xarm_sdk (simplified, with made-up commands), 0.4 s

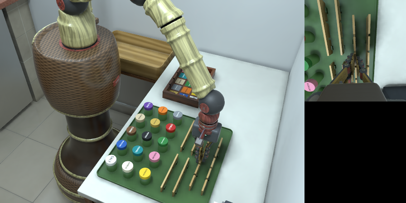R 688 -269 782, 0 0 -100, 100 -6 0, 5. Camera 763 -1010 1702, -26 70 -66, 94 35 0
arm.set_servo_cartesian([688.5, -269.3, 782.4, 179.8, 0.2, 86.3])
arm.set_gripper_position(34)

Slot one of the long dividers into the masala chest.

arm.set_servo_cartesian([688.6, -268.6, 809.1, 179.8, 0.2, 86.3])
arm.set_gripper_position(0)
